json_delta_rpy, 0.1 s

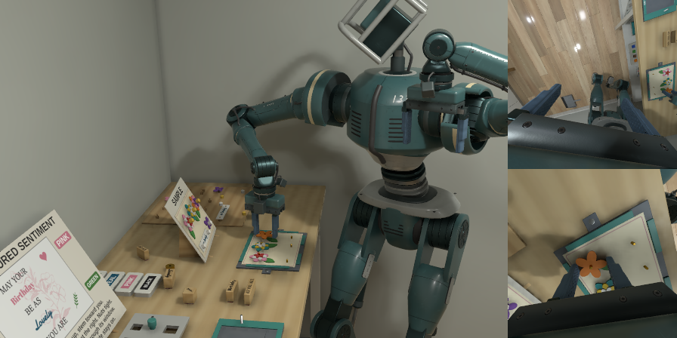R 263 -292 27, -1 -1 -100, -25 97 -1, 50. L 319 239 408, 0 0 -100, 0 -100 0, 110. Base. Camera 1506 762 790, -71 -62 -33, -65 76 -4

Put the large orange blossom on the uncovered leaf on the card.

{"right": {"position": {"x": 0.1, "y": 0.1, "z": -1.4}, "grip": 0.55}}
